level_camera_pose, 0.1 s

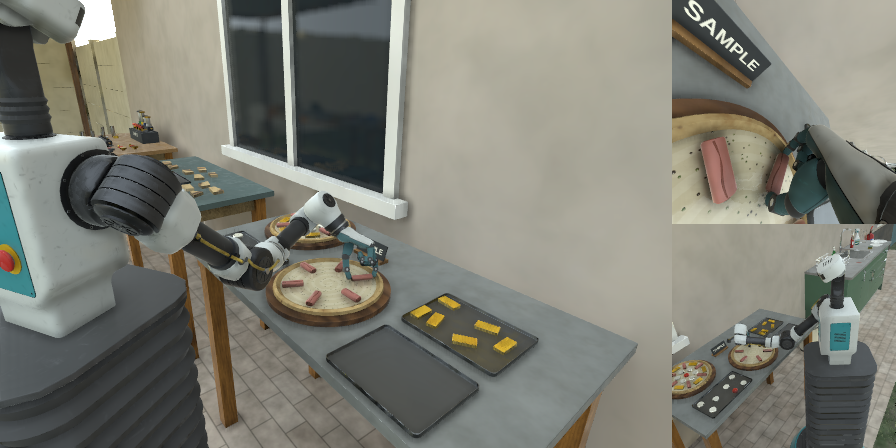R 74 541 1011, 7 92 -39, 98 0 18, 38, tips 15 10 124, 15 83 125, 7 44 74, -10 40 66, -22 39 59. Base. Camera 585, 0 36 93, 100 0 0
R519635503507592461598500518038t500500500i500500500m500500500r500500500l500500500 B500500500

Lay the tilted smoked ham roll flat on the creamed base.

R519635503507592461598500518035t500504500i500501500
